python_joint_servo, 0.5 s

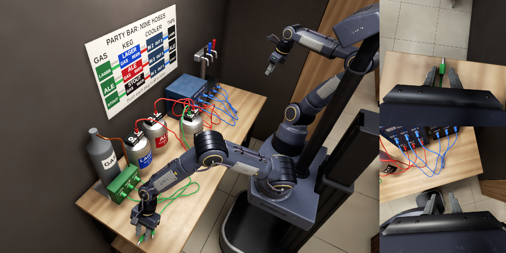R joints 44 -30 22 108 -4 78 -13, 276 -332 1163, 25 -5 -97, -21 -98 0, 31. L joints 26 46 -17 81 -45 36 91, 455 587 803, -2 43 -90, 100 5 0, 31. Torso joints 500. Base. Camera 106 814 1759, 36 -64 -68, -86 -50 1
right.servo_j([0.760, -0.532, 0.380, 1.882, -0.073, 1.363, -0.228])
right.gripper.move(0.031)
left.servo_j([0.446, 0.800, -0.291, 1.414, -0.790, 0.629, 1.596])
left.gripper.move(0.031)
torso.move(0.500)
base.move(0.000, 0.000, 0.000)

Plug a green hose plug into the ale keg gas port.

left.servo_j([0.448, 0.812, -0.294, 1.409, -0.791, 0.623, 1.600])
left.gripper.move(0.000)
